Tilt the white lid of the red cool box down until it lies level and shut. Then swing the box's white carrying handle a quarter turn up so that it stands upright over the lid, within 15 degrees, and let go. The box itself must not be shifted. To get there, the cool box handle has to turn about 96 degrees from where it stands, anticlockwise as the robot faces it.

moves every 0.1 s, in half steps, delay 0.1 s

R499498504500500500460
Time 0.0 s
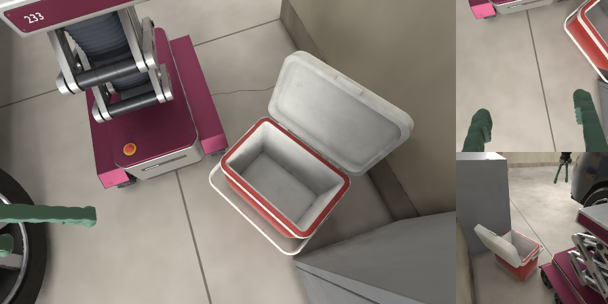C569 R433579256500600500595500530096e409458324

R512502511499500498460
R528506525497498497460
R547514540494496495460
R562518553494494495478
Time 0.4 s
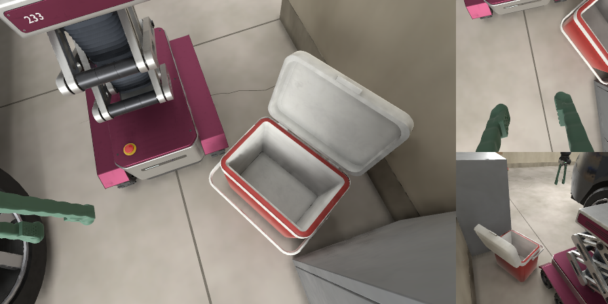C569 R438580259501600498595499531049e410457325

R573522562494494493500
R576522565494494493500
R576524567494494493500
R581526568493492492500
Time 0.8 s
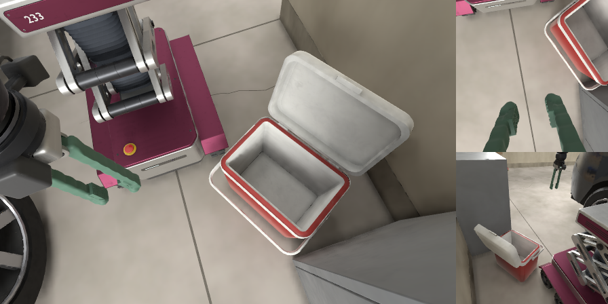C569 R453585272506600494593497536033e417454330

R581524568493492492500
R578522564493494492500
R578524564493494492500
R578526566493494492500
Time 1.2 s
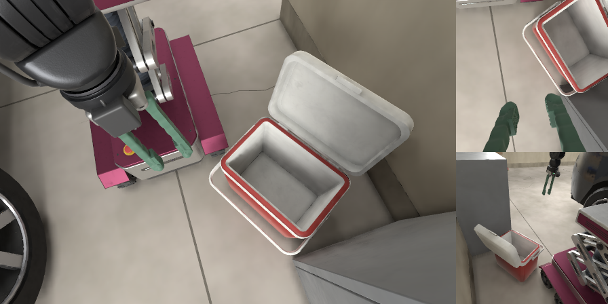C569 R471591286512599489591493541033e428453335

R581526568493492492500
R580526566493492492500
R578526564491494492500
R578526566491494492500
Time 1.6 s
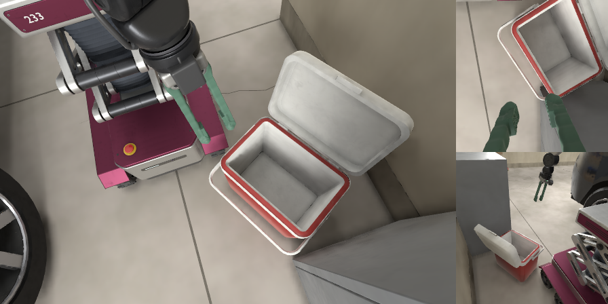C569 R489597300519597485588490546033e441455341

R580526566491492490500
R580528566493492492500
R580528566491492492500
R580526566491492490500
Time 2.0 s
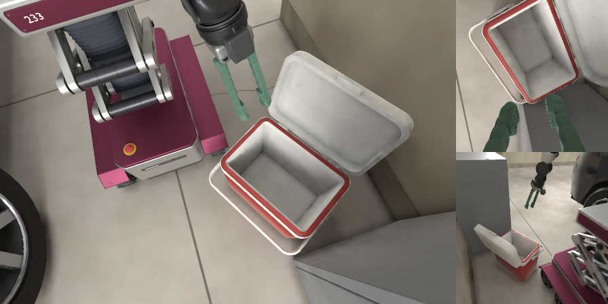C569 R506603314526595480585488551033e457460351

R580526564491492490500
R579528562491492490500
R579530562491490490500
R582530563490490488500
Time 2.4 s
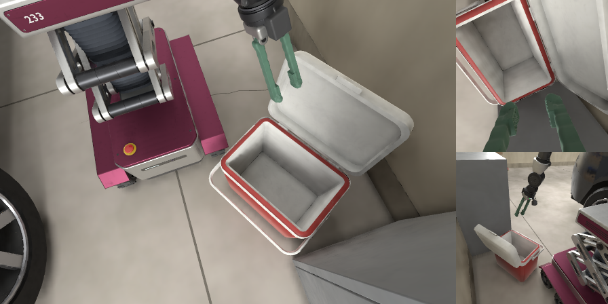C569 R524609327534591476580485558033e472467365

R579530562490492488500
R581532561488490489500
R579532556488490487500
R579534554488490487500
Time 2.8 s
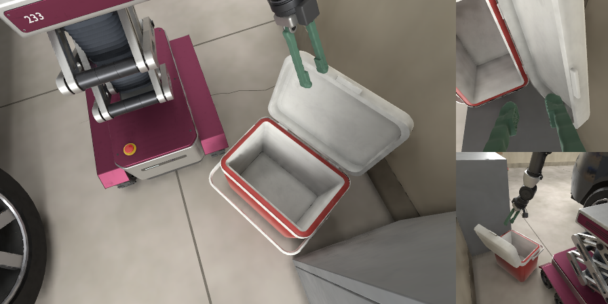C569 R542616340543586472575484565033e484477381

R566532541490490488500
R550530527491490490500
R531520512493494492500e518546499
R512508507
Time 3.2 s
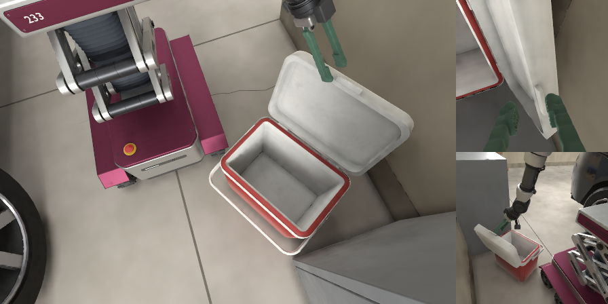C569 R555624348551580470569483571033e491490392

hold
hold
hold
hold
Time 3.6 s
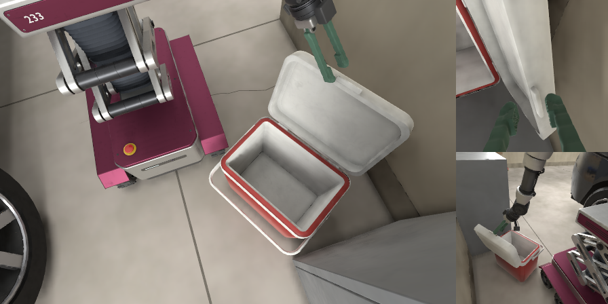C569 R556624348552580469568483571033e492492394

hold
R499498502
hold
R499498502
hold
R499498502
R501502502
R513512494
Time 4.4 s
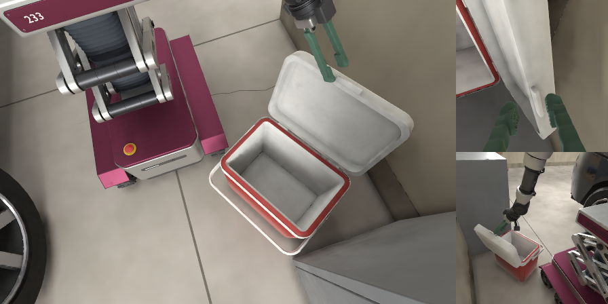C569 R556624348552580469568482571033e492492394

R523524487
R525530486
R521530487
R515522487
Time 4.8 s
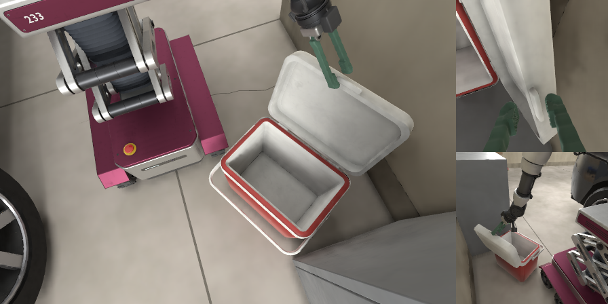C569 R560628346552580469568483571033e494497392

R505512488
R492502486501500498500
R482496482505500494500
R471494473510500491500
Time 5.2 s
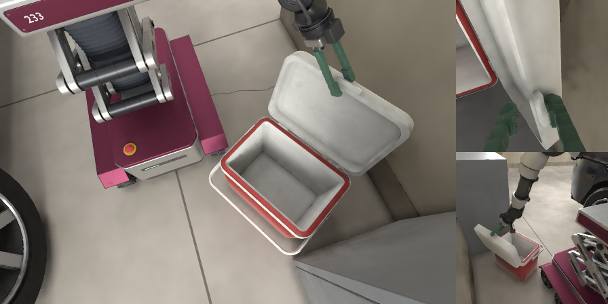C569 R562632343553579470568482571033e495501388

R465492467516500485500
R459492460520500482500
R453492454523500479500
R447496449523500479500
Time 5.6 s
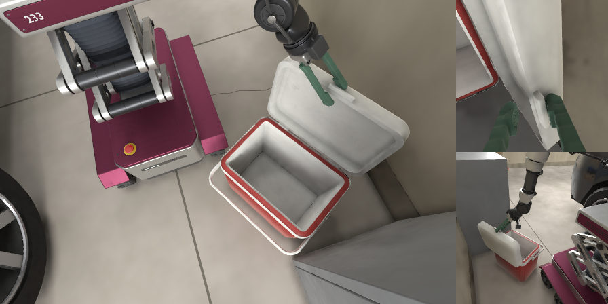C569 R555631335560577477566469569033e489497367

R447500447523500479500
R447504447521500481500e415542356
R449508448518500482500
R449512448516500483500
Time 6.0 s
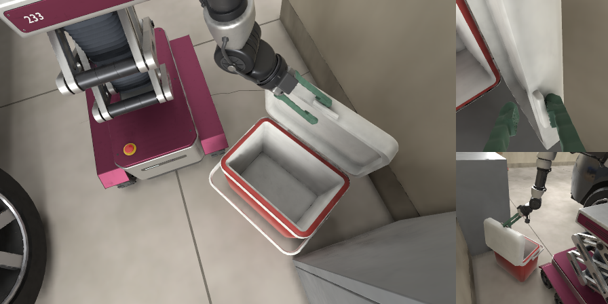C569 R543631324571570489560449562033e475500337

R453516449518498484540
R463520446520498482540
R466524441520500482540
R466532443516500485540e418588437
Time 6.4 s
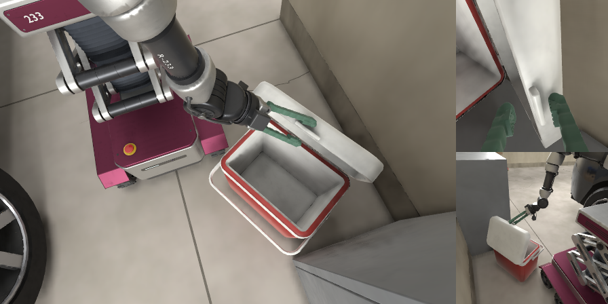C569 R534635311579561497553435555052e456510316

R466540450510498491523
R466552458507498494500
R466560464504498499500
R466570470502496501500
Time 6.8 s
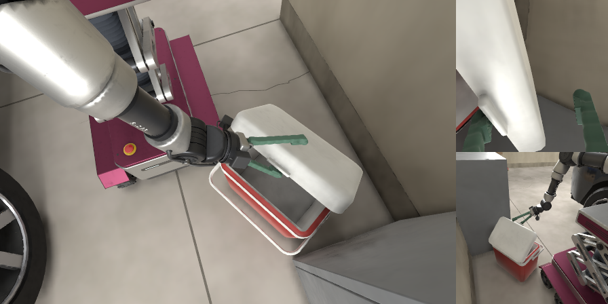C569 R526645299584555503547426548096e442525306

R469572474501496502500
R470576478501496504500
R474576483
R478574488503498503500
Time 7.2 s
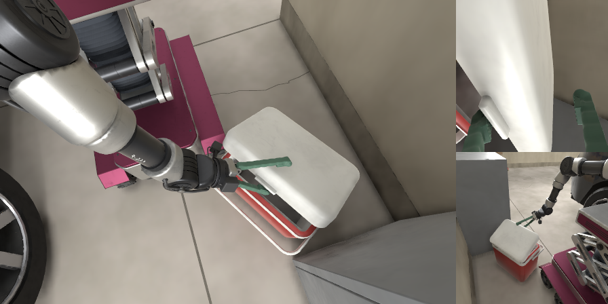C569 R519661292582556507546426549096e438541305

R483572491503496503500
R486562496501496504500
R487554500501498504500
R488542502
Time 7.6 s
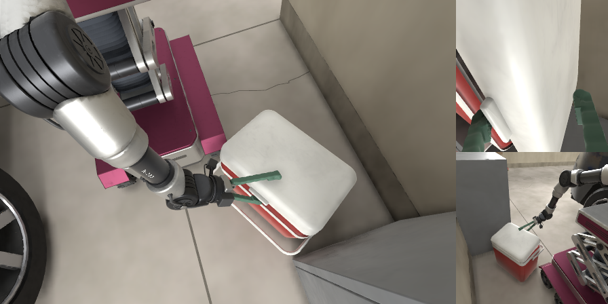C569 R515677289581557511546426549096e438558309

R489532503501498502500
R487518504
R486508502501500502500
R482502495
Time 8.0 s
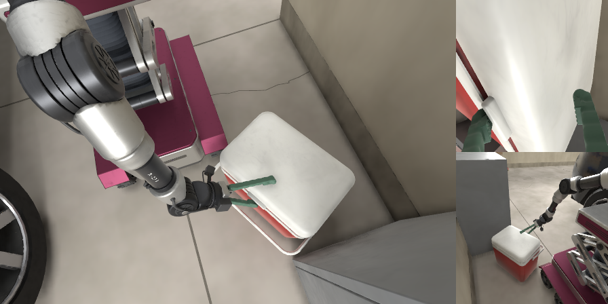C569 R512685288580558513546426549096e437567313

R476498488
R460494491502502506500
R443494498505504511500
R428496505508506512500
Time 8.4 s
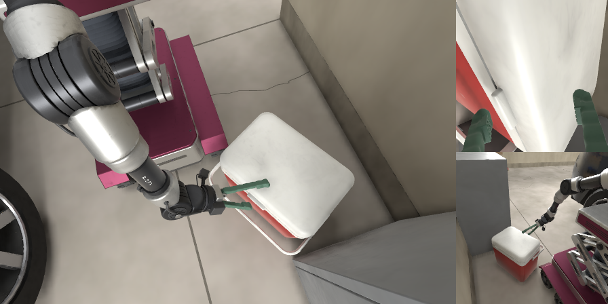C569 R507686286579560514548426548096e435567311

R416502513511506516500
R412508514510508518500
R417514516510508518460
R420528526510508518460
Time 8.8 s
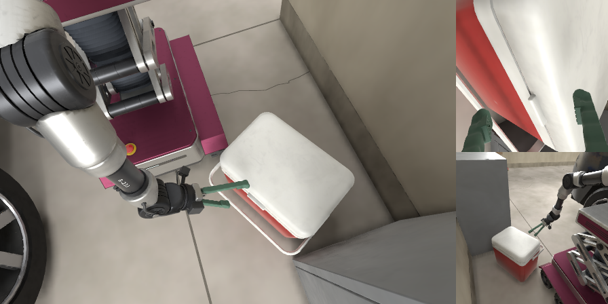C569 R490687287573567514558429540096e430559306

R429538534510508518460
R439542539509510516460
R446542541507510517473
R452542543507510517500
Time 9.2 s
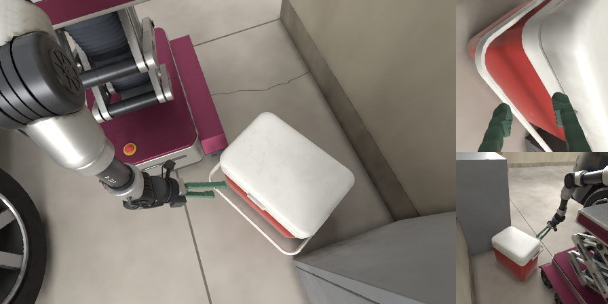C569 R474695294564575514569435531038e427559305

R459540546507510515500
R466534541504508513500
R476524530503506510500
R487512519502504506500
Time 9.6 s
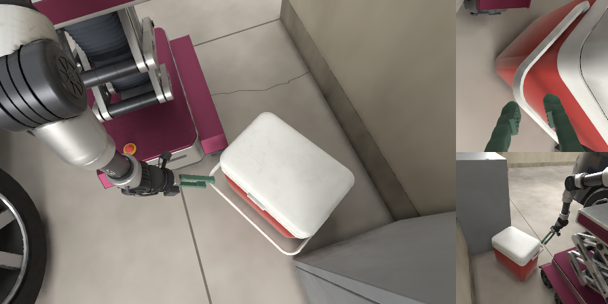C569 R465704302557581513578442523029e426563306

hold
R499496502
hold
R501500504
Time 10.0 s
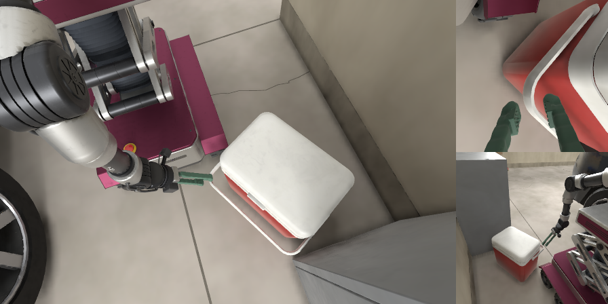C569 R463706304555583513580444521029e426564307

R507514504
R516528506
R521534506
R521538508
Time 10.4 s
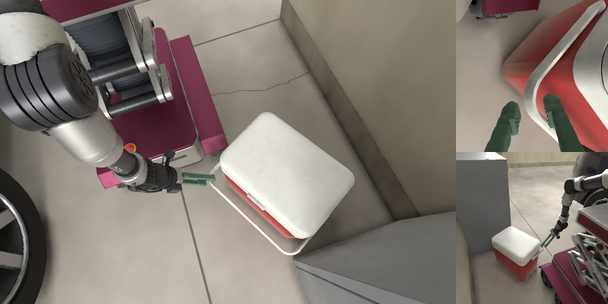C569 R466710305555582513580443521029e427567309

R521534508
R519526507
R514518506
R511512507
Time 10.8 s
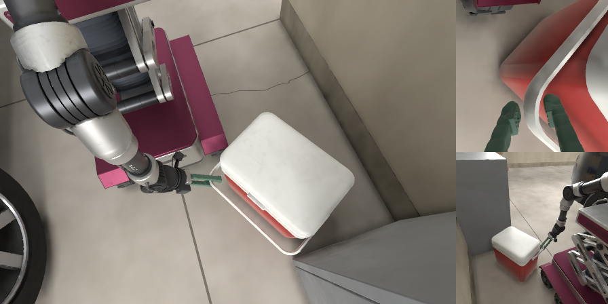C569 R470718306555582513580443521029e429576314

R506494505499500498500
R499476502501498496500
R496464499503496491500
R494456502505492488500
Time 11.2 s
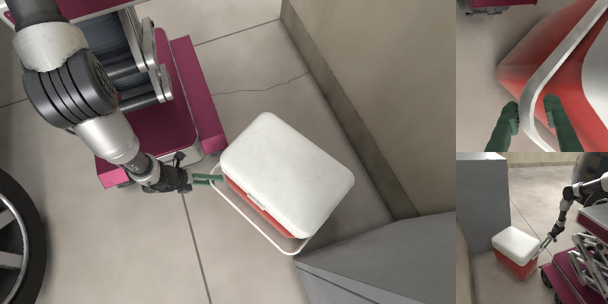C569 R471716306557581514578442521029e429577314

R496444501506488484500
R497434505506484479500
R500426506504480478500
R501422510500478479500e485474484
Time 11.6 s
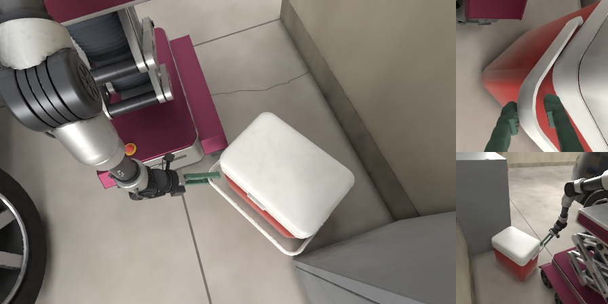C569 R471704306565573524568431526029e426571310

R505422515495480483500
R510424518492480488500
R518428524489480491500
R523432529486478496500
